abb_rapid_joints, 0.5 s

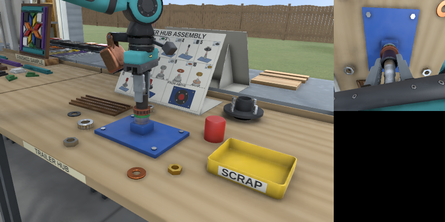R joints 28 -4 108 0 75 -137, 546 -258 118, 0 0 -100, -95 -32 0, 32. Base. Camera 77 -719 325, 73 58 -36, 63 -77 3
MoveAbsJ [28.1,-3.9,108.4,0.1,75.5,-137.0], vmax, fine, tool0;
g_MoveTo 31.7;
Set_base [0.0,0.0,0.0];

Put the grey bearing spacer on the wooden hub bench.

MoveAbsJ [28.1,-4.7,102.3,0.1,82.2,-137.0], vmax, fine, tool0;
g_MoveTo 0.5;
